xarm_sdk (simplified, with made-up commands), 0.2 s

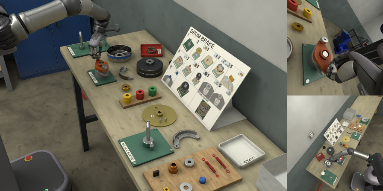R 489 -89 95, 0 0 -100, -89 -45 0, 21, tips 13 21 104, 20 55 105, 6 55 104, -8 36 47. Base. Camera -152 -1407 898, 47 66 -59, 82 -57 0
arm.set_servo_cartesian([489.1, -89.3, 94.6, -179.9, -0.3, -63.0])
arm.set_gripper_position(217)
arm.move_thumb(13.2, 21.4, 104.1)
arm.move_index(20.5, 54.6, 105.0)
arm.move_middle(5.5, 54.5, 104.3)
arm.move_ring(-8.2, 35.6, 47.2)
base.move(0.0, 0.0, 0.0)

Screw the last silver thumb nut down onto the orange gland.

arm.set_servo_cartesian([490.4, -88.9, 94.7, -180.0, -0.3, -76.5])
arm.set_gripper_position(64)
arm.move_thumb(16.7, 39.1, 99.0)
arm.move_index(19.1, 48.0, 102.9)
arm.move_middle(5.4, 49.4, 102.3)
arm.move_ring(-8.2, 35.6, 47.1)
base.move(-0.1, -0.1, 0.0)
